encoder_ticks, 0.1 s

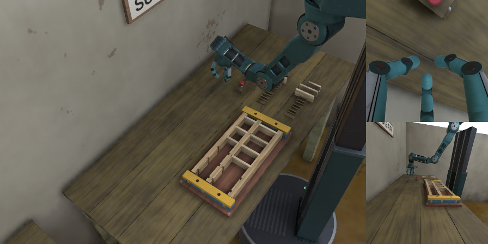R joints 28 19 81 -36 -88 -102, 445 -259 88, 10 1 -99, 29 96 4, 29, tips 0 -23 152, 20 11 153, -20 11 153. Torso joints 842. Base. Camera 123 963 1260, 27 -59 -77, -94 -33 -7
2369,2269,2972,1640,1051,886,29,0,-23,152,20,11,153,-20,11,153,842,0,0,2048

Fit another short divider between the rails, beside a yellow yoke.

2369,2266,2980,1640,1050,884,30,0,-23,153,19,12,153,-20,12,153,842,13,0,2019
